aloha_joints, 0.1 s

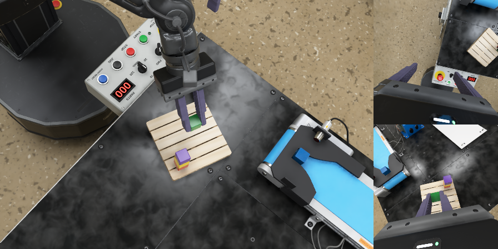R joints -24 45 -6 83 -51 47 75, 680 -94 113, 45 -22 -87, -43 -90 0, 24. L joints -31 32 -28 79 -6 75 8, 563 163 206, 0 0 -100, 0 -100 0, 110. Torso joints 537. Camera 797 -366 923, -14 30 -94, 77 63 8
[-0.541, 0.556, -0.495, 1.376, -0.098, 1.304, 0.134, 1.00, -0.415, 0.786, -0.110, 1.445, -0.885, 0.812, 1.303, 0.22, 0.537]

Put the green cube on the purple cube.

[-0.542, 0.556, -0.495, 1.376, -0.098, 1.304, 0.135, 1.00, -0.335, 0.756, -0.088, 1.407, -0.868, 0.819, 1.199, 0.00, 0.536]
